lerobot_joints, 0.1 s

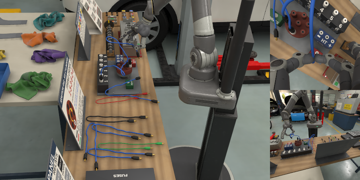R joints 60 17 15 119 17 44 -37, 476 -287 164, 38 14 -92, 71 -68 19, 0, tips 0 -13 157, 30 95 176, 0 7 159, -30 95 177. Torso joints 812. Base. Camera 198 1501 1171, 11 -79 -60, -99 -17 3
{"j1.pos": 59.7, "j2.pos": 17.2, "j3.pos": 15.1, "j4.pos": 119.4, "j5.pos": 17.5, "j6.pos": 43.6, "j7.pos": -37.2, "grip.pos": 0, "thumb_x.pos": 0.0, "thumb_y.pos": -13.3, "thumb_z.pos": 156.7, "index_x.pos": 30.3, "index_y.pos": 94.7, "index_z.pos": 175.8, "middle_x.pos": 0.0, "middle_y.pos": 7.4, "middle_z.pos": 159.0, "ring_x.pos": -30.3, "ring_y.pos": 94.8, "ring_z.pos": 176.5, "t1.pos": 811.7, "forward.pos": 0.0, "left.pos": 0.0, "turn_left.pos": 0.0}

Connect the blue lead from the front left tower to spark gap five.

{"j1.pos": 62.0, "j2.pos": 14.5, "j3.pos": 15.7, "j4.pos": 126.4, "j5.pos": 26.9, "j6.pos": 34.4, "j7.pos": -37.3, "grip.pos": 0, "thumb_x.pos": 0.0, "thumb_y.pos": 1.2, "thumb_z.pos": 147.8, "index_x.pos": 30.3, "index_y.pos": 94.7, "index_z.pos": 175.8, "middle_x.pos": 0.0, "middle_y.pos": -15.6, "middle_z.pos": 143.5, "ring_x.pos": -30.3, "ring_y.pos": 94.5, "ring_z.pos": 175.8, "t1.pos": 811.6, "forward.pos": 0.0, "left.pos": 0.0, "turn_left.pos": 0.0}
